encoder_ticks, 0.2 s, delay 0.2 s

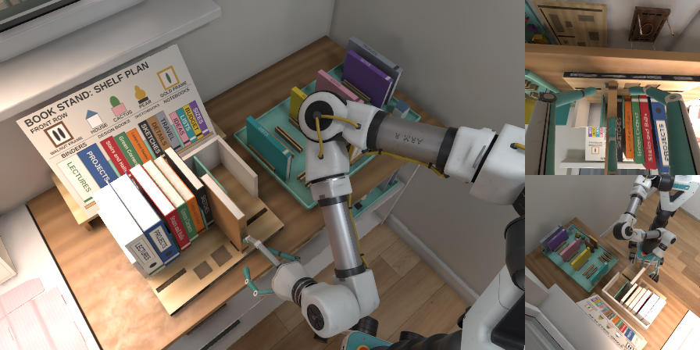R joints 81 17 -131 128 31 -112 94, 480 -92 88, 67 -40 -62, 70 61 37, 72, tips 0 -43 200, 37 21 200, -37 21 200. Torso joints 399. Base. Camera 350 214 1007, 18 -49 -85, -94 -34 0
2966,2239,557,3506,2398,777,3113,72,0,-43,200,37,21,200,-37,21,200,399,0,0,2048

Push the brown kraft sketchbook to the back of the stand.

2986,2287,545,3464,2361,850,3081,72,0,-43,199,37,21,199,-37,22,199,399,0,0,2048
